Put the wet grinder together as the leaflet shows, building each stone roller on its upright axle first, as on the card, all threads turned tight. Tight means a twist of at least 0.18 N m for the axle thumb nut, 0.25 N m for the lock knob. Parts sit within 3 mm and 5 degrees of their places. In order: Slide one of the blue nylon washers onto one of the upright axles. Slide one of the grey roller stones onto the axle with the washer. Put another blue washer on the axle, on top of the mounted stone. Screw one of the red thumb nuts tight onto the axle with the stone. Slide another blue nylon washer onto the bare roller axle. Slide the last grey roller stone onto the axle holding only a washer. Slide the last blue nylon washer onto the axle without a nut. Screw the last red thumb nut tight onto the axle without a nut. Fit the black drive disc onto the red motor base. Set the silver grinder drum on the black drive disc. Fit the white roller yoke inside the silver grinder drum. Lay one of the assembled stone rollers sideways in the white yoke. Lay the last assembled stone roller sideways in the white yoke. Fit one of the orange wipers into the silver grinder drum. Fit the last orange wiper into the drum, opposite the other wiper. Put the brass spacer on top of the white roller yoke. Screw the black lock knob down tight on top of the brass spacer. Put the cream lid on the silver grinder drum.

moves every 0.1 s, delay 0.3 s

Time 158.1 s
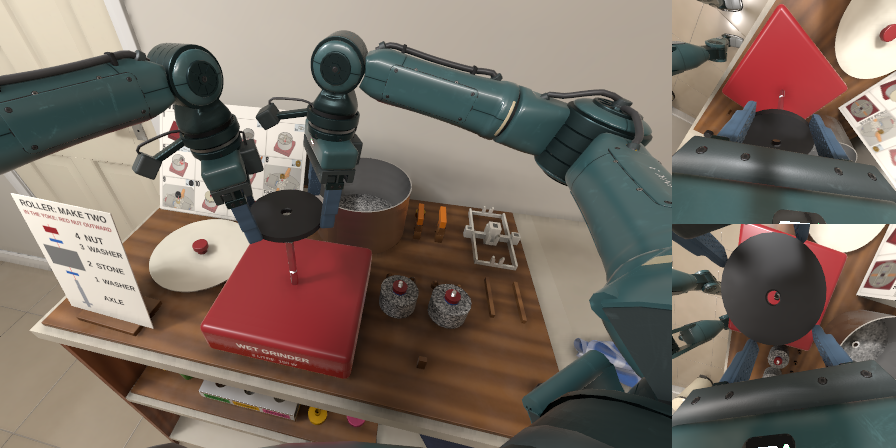C541 R493582352485599496472500596075e572544335 L467582344516599504469501595075e418529279

R495504498 L507504500
R494509498 L506509500
R493512498 L505512500
R493511497 L505511500
R494507497 L506507500
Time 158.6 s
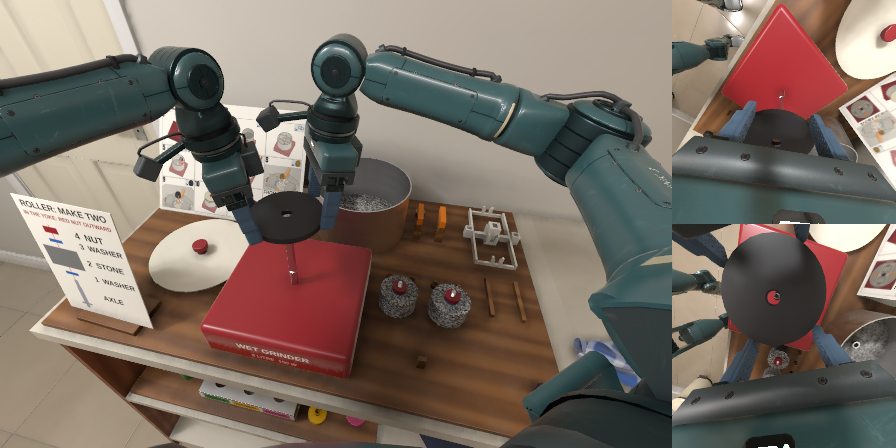C541 R493583352485599496472500596075e572544335 L467584344516599504469501595075e418529279

R495503498499499502497 L507504500
L507501501
hold
hold
hold
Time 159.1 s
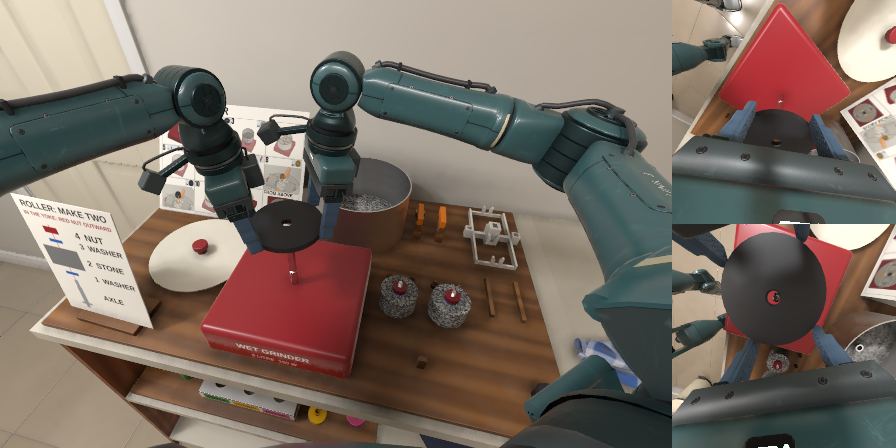C541 R493587352485599496472500596075e572546334 L467588344516599504469501595075e417532279

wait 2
R494502497 L506502500
R494504497 L506505500
R494508497499499501500 L506508499501501497500
R494510497 L506511499
R494511497 L506512500
R495511497 L507512500
